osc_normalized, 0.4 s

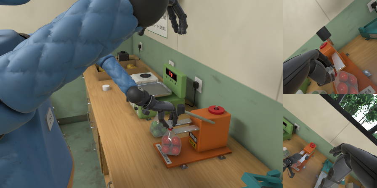R 462 35 603, 0 0 -100, 100 0 0, 96, tips 17 -13 122, 29 106 123, 6 107 125, -18 107 121. L 578 192 166, 26 0 -97, -97 0 -26, 14, tips 17 -30 123, 25 -59 124, 6 -63 124, -13 -56 121. Camera 198 -625 710, 27 87 -41, 95 -30 -2

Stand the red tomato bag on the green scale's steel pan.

[0.000, 0.000, 0.000, 0.000, 0.000, 0.000, -1.00, 0.000, 0.000, 0.000, 0.000, 0.000, 0.000, 0.000, 0.000, 0.000, 0.000, 0.000, 0.000, -0.186, -0.009, 0.035, 0.000, 0.000, 0.000, 0.99, 0.000, -0.028, -0.008, -0.007, 0.007, -0.003, 0.000, 0.012, -0.006, 0.000, 0.010, 0.000]
